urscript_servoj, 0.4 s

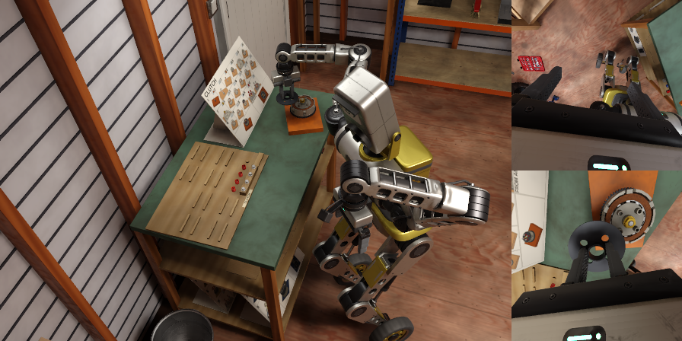R joints 76 136 -77 106 101 -91 69, 95 -600 171, 0 1 -100, -99 15 1, 30. L joints 6 143 28 94 -30 109 -154, 284 286 466, 0 0 -100, 0 -100 0, 110. Torso joints 367. Base. Camera 665 906 1527, -17 -64 -75, -93 35 -10
servoj([1.3245, 2.3792, -1.3404, 1.8434, 1.7593, -1.5855, 1.2058]) # right
rq_move(186) # right
servoj([0.1085, 2.4915, 0.4970, 1.6364, -0.5316, 1.9080, -2.6831]) # left
rq_move(0) # left
set_torso([0.367])
set_base([0.000, 0.000, 0.0000])

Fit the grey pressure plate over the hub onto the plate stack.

servoj([1.3217, 2.3766, -1.3358, 1.8476, 1.7599, -1.5874, 1.2129]) # right
rq_move(255) # right
servoj([0.1119, 2.4877, 0.4956, 1.6386, -0.5329, 1.9088, -2.6830]) # left
set_base([0.000, 0.000, -0.1181])
